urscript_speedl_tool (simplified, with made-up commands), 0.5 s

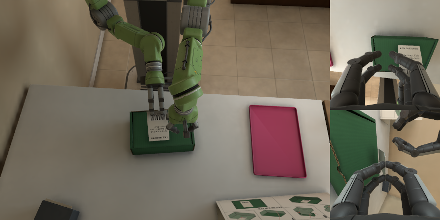R -38 914 425, 7 38 -92, 3 -93 -37, 0, tips 18 -4 145, 18 6 145, -18 5 146, -18 -5 145. L 50 897 363, 0 100 0, -100 0 -7, 16, tips 19 16 147, 18 -16 146, -18 -15 146, -18 16 146. Base. Camera 1932, -1 90 43, 100 1 0

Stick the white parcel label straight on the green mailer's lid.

right: speedl(in_tool([-0.001, -0.057, 0.015, 0.00, 0.00, 0.00]), a=5)
right: rq_move(255)
right: set_thumb([0.000, 0.000, 0.000])
right: set_index([0.000, 0.000, 0.000])
right: set_middle([0.000, 0.000, 0.000])
right: set_ring([0.000, 0.000, 0.000])
left: speedl(in_tool([-0.015, 0.133, 0.038, 0.00, 0.00, 0.00]), a=5)
left: rq_move(223)
left: set_thumb([0.000, 0.000, 0.000])
left: set_index([0.000, 0.000, 0.000])
left: set_middle([0.000, 0.000, 0.000])
left: set_ring([0.000, 0.000, 0.000])
set_base([0.000, 0.000, 0.000])
